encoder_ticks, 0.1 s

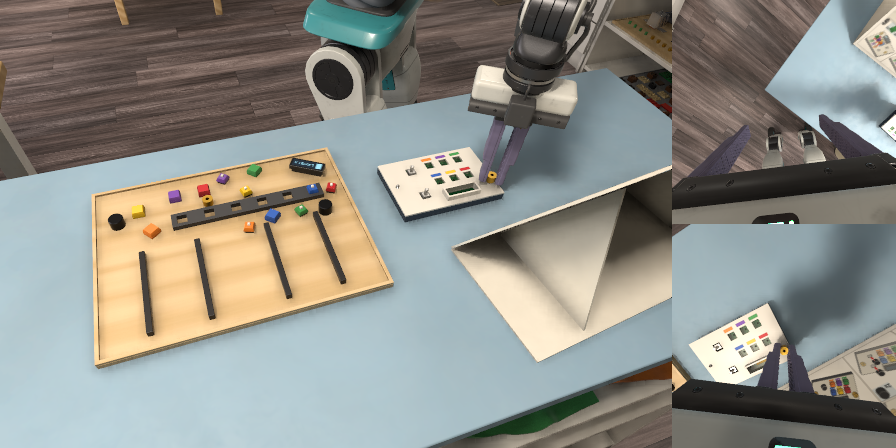R joints 105 -12 129 113 89 52 167, 351 -426 38, 0 0 -100, 99 14 0, 14. L joints 99 12 -87 88 99 -95 77, 441 0 234, 0 0 -100, 0 -100 0, 128. Torso joints 389. Base. Camera 342 -1037 552, -25 60 -76, 91 41 3
3245,1907,3516,3331,3060,2637,3949,14,3173,2184,1059,3051,3169,965,2923,128,389,0,0,2048

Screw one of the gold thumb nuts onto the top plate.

3242,1906,3515,3327,3054,2637,3951,29,3173,2184,1060,3051,3170,965,2923,128,389,0,0,2048
